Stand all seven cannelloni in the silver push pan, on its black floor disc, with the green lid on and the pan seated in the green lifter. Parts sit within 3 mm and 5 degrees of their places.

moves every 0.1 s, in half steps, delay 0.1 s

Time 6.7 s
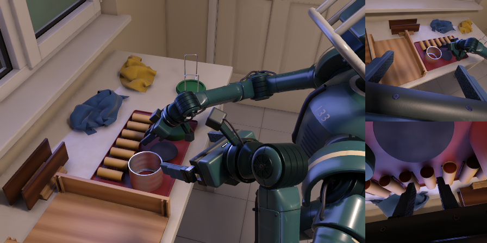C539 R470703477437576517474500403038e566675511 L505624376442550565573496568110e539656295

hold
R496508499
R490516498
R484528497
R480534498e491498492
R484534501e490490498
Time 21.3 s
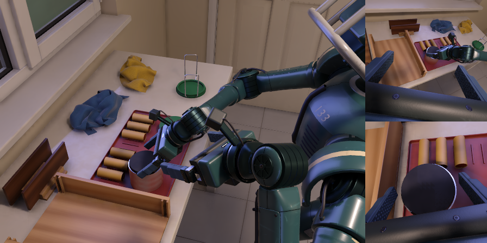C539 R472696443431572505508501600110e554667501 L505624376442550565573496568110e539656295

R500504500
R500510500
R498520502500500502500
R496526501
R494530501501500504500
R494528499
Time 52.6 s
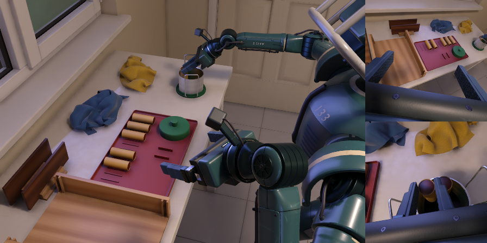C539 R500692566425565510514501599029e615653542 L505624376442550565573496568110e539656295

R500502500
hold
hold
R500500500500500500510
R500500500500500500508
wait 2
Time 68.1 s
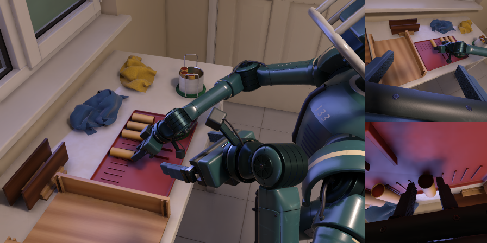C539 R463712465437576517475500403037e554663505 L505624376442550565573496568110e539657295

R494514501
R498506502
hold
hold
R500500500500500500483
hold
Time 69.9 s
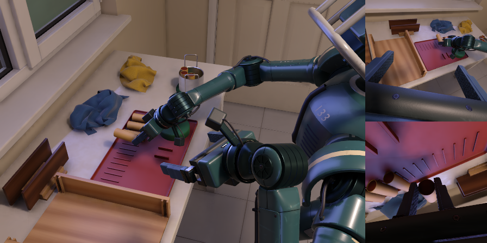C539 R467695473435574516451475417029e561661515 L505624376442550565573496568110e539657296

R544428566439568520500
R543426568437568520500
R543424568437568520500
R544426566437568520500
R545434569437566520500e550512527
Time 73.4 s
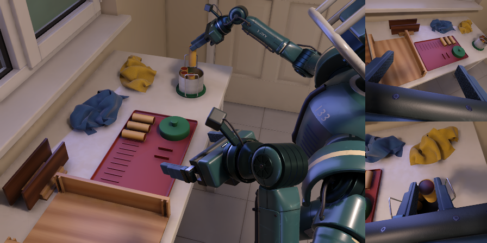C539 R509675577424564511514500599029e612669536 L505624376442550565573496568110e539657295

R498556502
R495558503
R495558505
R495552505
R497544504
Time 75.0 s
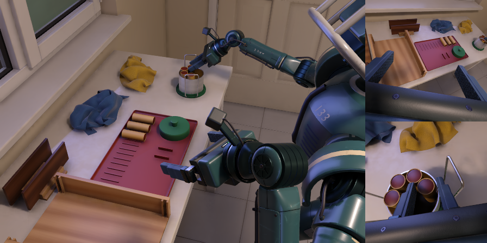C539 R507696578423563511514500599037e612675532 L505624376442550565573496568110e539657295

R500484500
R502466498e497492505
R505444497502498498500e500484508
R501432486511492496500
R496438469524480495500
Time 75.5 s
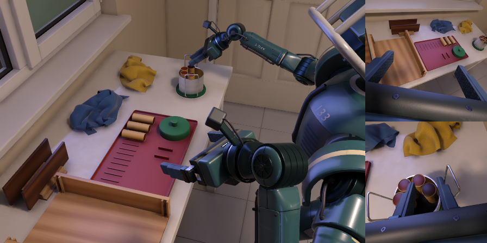C539 R508685577424564511512497599037e612672534 L505624376442550565573496568110e539657296

R484460448541466490500
R474482429556452485500
R466496417567444483500
R465500413569440484500
R465504411567438481500
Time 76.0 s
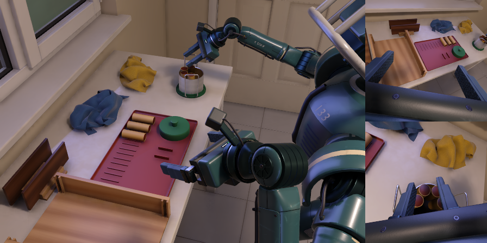C539 R503680561426566513475455585037e613669536 L505624376442550565573496568110e539657296

R465508411567438481500e469498500
R463514411565438481500e464502497
R463520411565436481500e460504494
R465522413565434481500
R465526411563434480500
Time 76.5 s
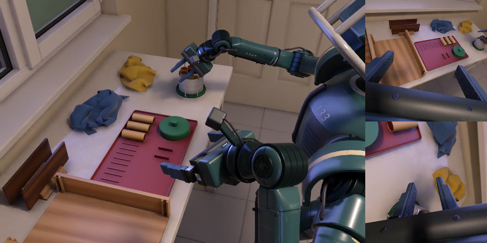C539 R493683535430570515430429510037e603668535 L505624376442550565573496568110e539656295

R465526411563436480500
R465526411562434478500
R465526411562432478500
R463524411562432478500
R465526411559434480500
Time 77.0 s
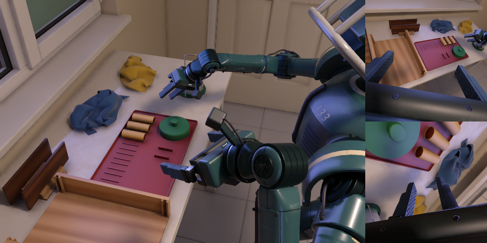C539 R484690511434574516438459433037e588667531 L505624376442550565573496568110e539656295

R465526411557434479500
R466532417549442481500
R467538422536456485500
R474538436522472490500
R483530454
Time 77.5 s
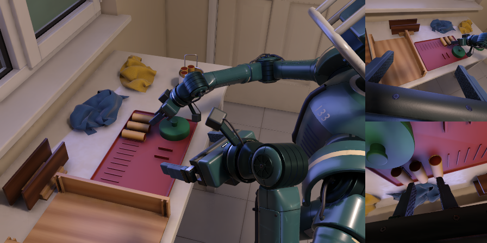C539 R476698492437576517471498404037e574666524 L505624376442550565573496568110e539656295

R491520476
hold
R500502498
hold
hold
R495510503
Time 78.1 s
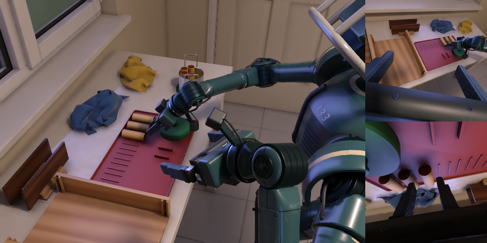C539 R474701487437576517474500404037e571668520 L505624376442550565573496568110e539657295

R489522504e500512492
R483536505e497518485
R481542504
R481542504
R485536505
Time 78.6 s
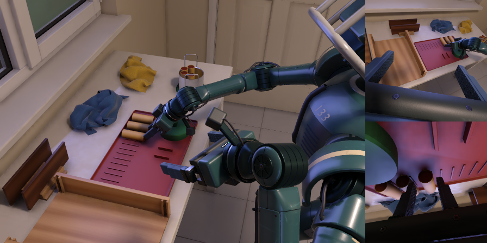C539 R471708488438576517473500404037e570671518 L505624376442550565573496568110e539657295

R489524502
R494514501
hold
hold
R500500500500500500483
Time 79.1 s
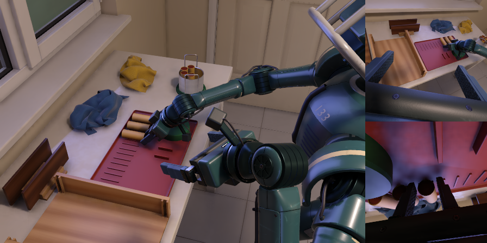C539 R468714488437576517474500404037e569672516 L505624376442550565573496568110e539657295

hold
hold
hold
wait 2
R500490500
R500476500
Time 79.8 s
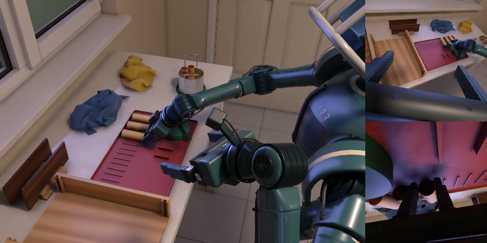C539 R468714488438576517473500404029e569672516 L505624376442550565573496568110e539657295

R501456504496504501500
R507440507489512504500
R514432519478528510500
R523430529464544515500
R531428539451558519500e534508521
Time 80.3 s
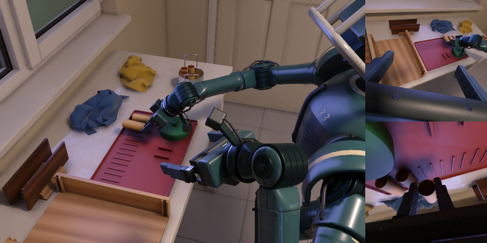C539 R470700491436575517461487409029e571669520 L505624376442550565573496568110e539657295

R534428542445564519500e537514518
R536430544443566521500
R535430546441566520500
R535430546439564520500
R536428544439564520500
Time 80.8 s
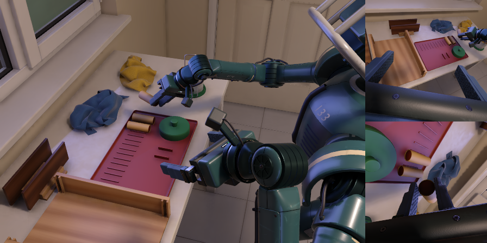C539 R480681503433572515428441463029e580672525 L505624376442550565573496568110e539657296

R537432547439564520500e522512504
R539440547439562518500e520516500
R542456552437562518500
R548470557437562520500
R552484564437562518500
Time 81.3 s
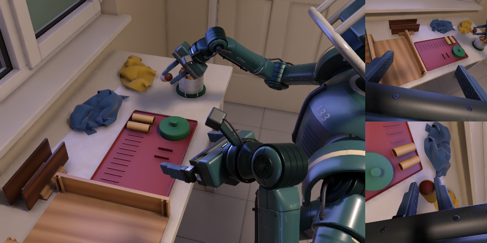C539 R491666516429569513441431542029e588676526 L505624376442550565573496568110e539657296

R554490566435560517500e542534492
R554494566433560517500e538538485
R554496564435558517500e532536482
R554494564436556515500e524530481
R549494559440552514500e514526480
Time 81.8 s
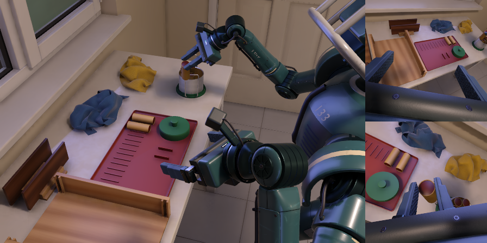C539 R505664533425565511488469594029e598685523 L505624376442550565573496568110e539656295

R538496545453540509500e505518485
R523498529470526506500
R509500514485512503500
R503500505496504501500
hold
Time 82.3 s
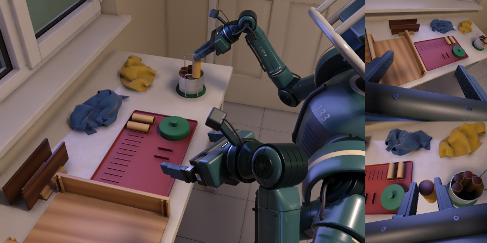C539 R512663542424564510514501599029e599687520 L505624376442550565573496568110e539657295

hold
R500500512
R498500530
R499500555
R499502575
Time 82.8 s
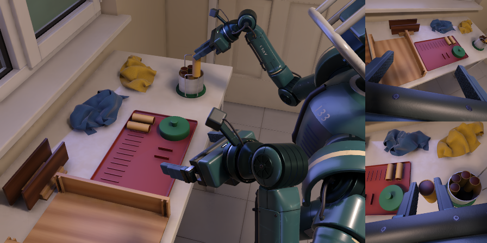C539 R512663546424564510514500599029e599685522 L505624376442550565573496568110e539657295

R498504589502500502500e496478520
R498506589e492478517
R499512575
R499520555
R500534531
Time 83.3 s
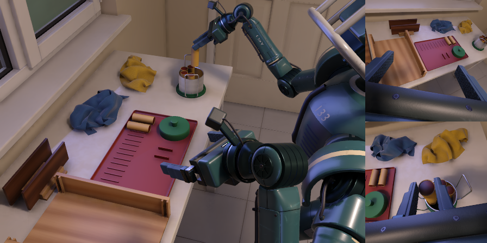C539 R511666567423563510513500599029e598680526 L505624376442550565573496568110e539657295

R499542514
R500550502500502500500
R500552500
R496552499e506524481
R490554500e500522480
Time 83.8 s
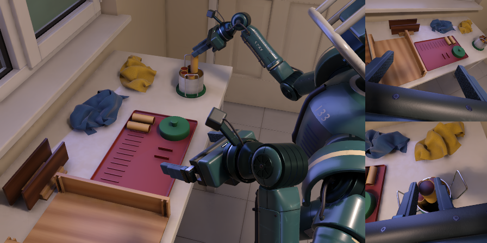C539 R510676570423563511514500599029e601684524 L505624376442550565573496568110e539657295

R486552499e498518481
R485548501
R489542502
R496534501
R500522500
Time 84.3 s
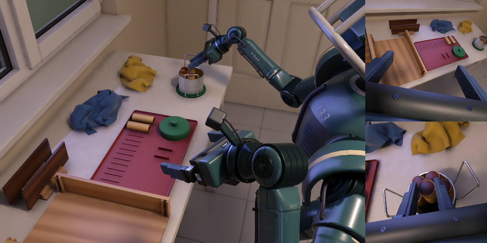C539 R507690570423563511514500599029e601689519 L505624376442550565573496568110e539657295

R500514500
hold
hold
hold
R500500500500500500510
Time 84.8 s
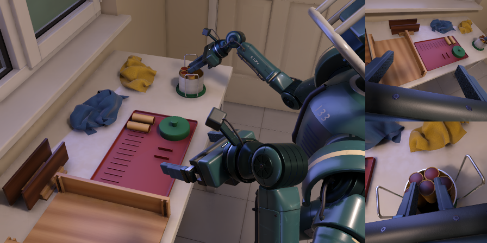C539 R507693570423563511514500599029e601689519 L505624376442550565573496568110e539657295

R500500500500500500508
hold
hold
R500498500
R500490500
R500478498
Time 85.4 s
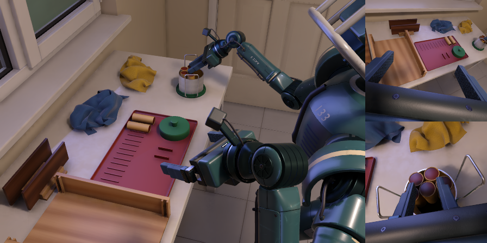C539 R507692570423563511514500599037e601689519 L505624376442550565573496568110e539657295

R503458496502498498500
R504444491509494498500e495484515
R499446477524482495500e499486514
R492462462539468490500e505486515
R480480449554454487500e509486516
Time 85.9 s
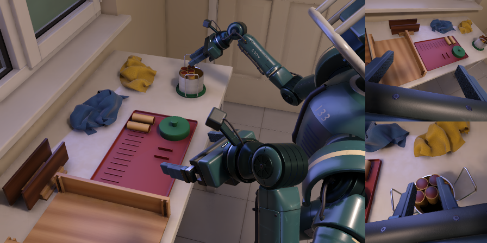C539 R507681567424564512505488599037e601685523 L505624376442550565573496568110e539656295

R472494439563444482500e509486514
R469502434565440481500e505484515
R469502432565440481500e501480516
R471502435565440481500e497478516
R471502435563438480500e490476516
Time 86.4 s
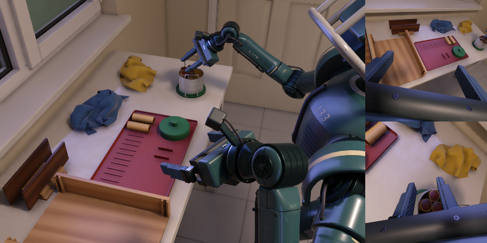C539 R501680552428568513460444572037e602682526 L505624376442550565573496568110e539656295

R469508432561436480500e485478513
R471516433561436480500e482480510
R469522432561434480500e476482505
R471526435559434480500e473484503
R469528434557434479500e467486501
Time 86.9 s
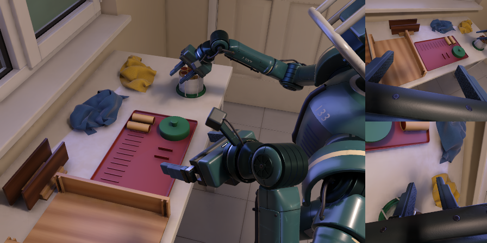C539 R492683532433573515426434491037e597676529 L505624376442550565573496568110e539657296

R469528432557432479500e464486499
R469528432557432479500e460488494
R471528433556430477500e457486491
R471530433553432478500e455488489
R471532435549434480500e454490484
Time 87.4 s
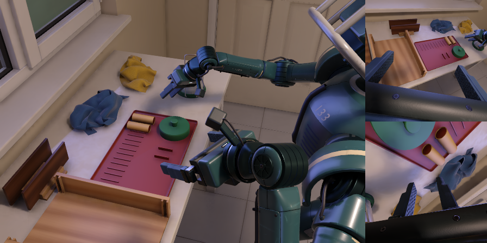C539 R485691515439578515445472422037e586672527 L505624376442550565573496568110e539657295

R471536435538448483500
R472540439527464489500
R478536450513480495500
R486526469
R493512484
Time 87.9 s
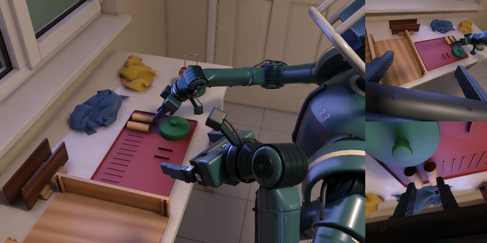C539 R478700500442580515474500403037e577673522 L505624376442550565573496568110e539657295

R499506494500500500500
hold
hold
R495510503
R489520504
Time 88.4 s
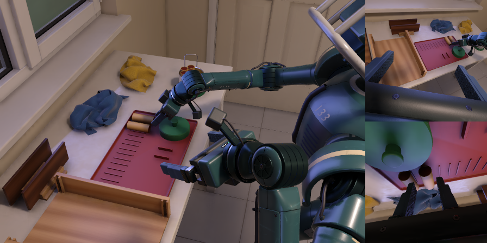C539 R477701498442580516475500403037e577673521 L505624376442550565573496568110e539657296

R483536505500502500500
R478544506
R478542506
R483534505
R489524504
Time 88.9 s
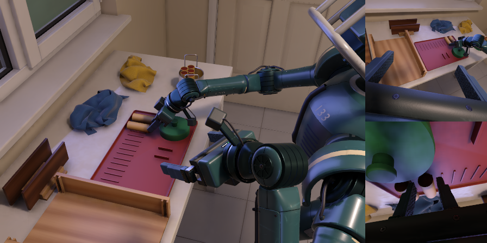C539 R472711500442580516474500404037e575676518 L505624376442550565573496568110e539657295

R495516503
R498506502
hold
hold
R500498500500500500483
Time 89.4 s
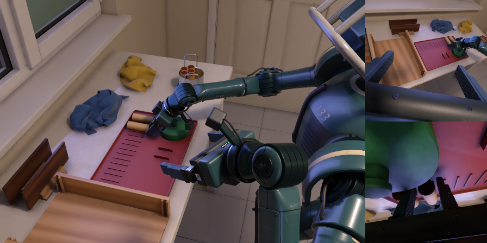C539 R471714500442580516474500404037e574676517 L505624376442550565573496568110e539657295

hold
R500500500
hold
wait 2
R500490500
R500476500
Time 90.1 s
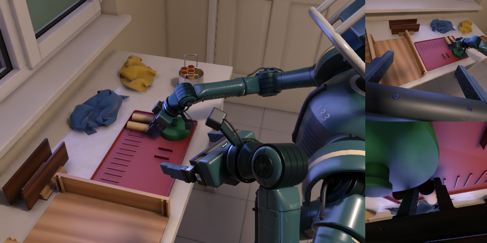C539 R471713500442580516474500404029e574676517 L505624376442550565573496568110e539657296

R502456502496506501500e499494504
R505442505491514504500
R514434513478530510500
R524428523466546517500
R530430531455558521500
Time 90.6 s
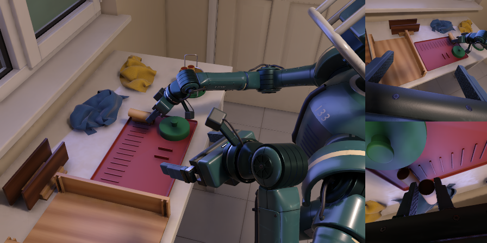C539 R474698503440578516455483412029e576674520 L505624376442550565573496568110e539657295

R534428534448566522500e529514508
R534430534445568521500e526518503
R534430534444568523500e522516501
R534430535442568523500e518514500
R536430534440566522500e513514497
